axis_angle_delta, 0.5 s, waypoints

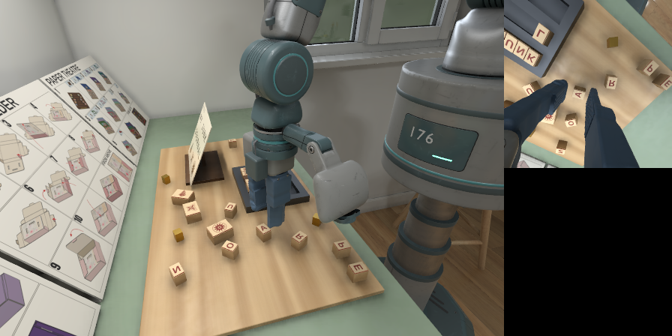R 551 -50 64, 0 0 -100, -1 100 0, 35. Base. Camera 768 242 381, -44 -74 -51, -84 53 -4

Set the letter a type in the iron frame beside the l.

position: 0.2 -0.5 -3.5; rotation: 0.02 0.13 -0.99 0.5
base: 0.0 0.0 0.0
